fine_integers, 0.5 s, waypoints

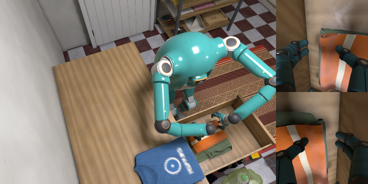R 388 -106 705, -32 -7 -95, -95 1 32, 61, tips 0 -40 146, 12 38 147, -12 39 147. L 380 88 703, -33 0 -94, 94 0 -33, 61, tips 0 40 145, 12 -38 147, -12 -38 147. Base. Camera 713 -614 2103, -48 17 -86, 37 93 -2
38762,-10569,70476,20172,-20156,-2600,6118,0,-3991,14579,1151,3823,14664,-1152,3852,14693,37991,8844,70298,-20370,-20389,3439,6080,0,3965,14548,1152,-3819,14685,-1152,-3832,14667,0,0,0

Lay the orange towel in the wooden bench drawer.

40275,-10243,75416,20769,-20840,-1436,12610,0,-7284,14615,1151,7327,14623,-1152,7334,14653,39476,9109,75189,-21001,-21074,2372,12610,0,7354,14584,1151,-7322,14643,-1152,-7370,14632,0,0,0
